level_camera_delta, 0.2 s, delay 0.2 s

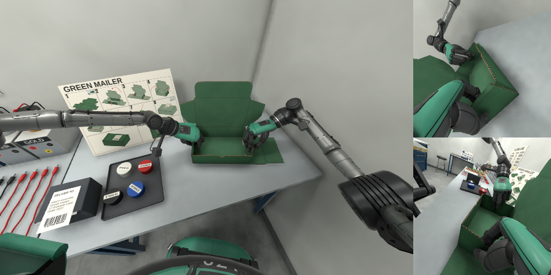R 180 469 356, -21 94 -28, -98 -21 4, 0, tips 19 39 123, 22 51 126, 5 47 122, -10 40 60, -17 32 72. L -62 469 383, 7 94 32, -100 6 2, 5, tips 15 -38 123, 24 -58 124, 6 -58 123, -11 -43 55, -22 -42 51. Base. Head 8 42. Camera 511, -1 74 67, 100 1 0

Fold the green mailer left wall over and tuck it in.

R500511498497500500500t501533482i496479490m500488493r500500500l500501502 L501517505468499503495t502485495i499504498m500508498r500500500l501500500 B500500500
